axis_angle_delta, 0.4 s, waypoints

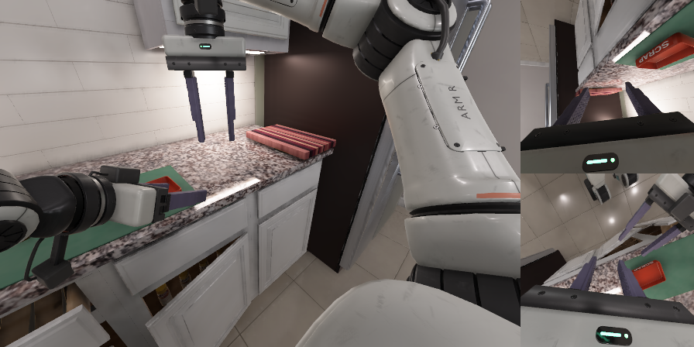R 464 -276 232, 0 1 -100, 61 79 0, 50. L 484 -185 122, 41 -76 -50, 88 47 0, 85. Base. Head -46 29. Camera 133 -66 350, 61 -63 -48, -72 -70 0

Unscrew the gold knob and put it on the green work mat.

right position: 0.1 0.2 0.0; rotation: -0.55 -0.45 0.70 0.9
left position: 0.0 0.1 0.1; rotation: -0.73 0.55 -0.39 0.3
base: 0.0 0.0 11.1
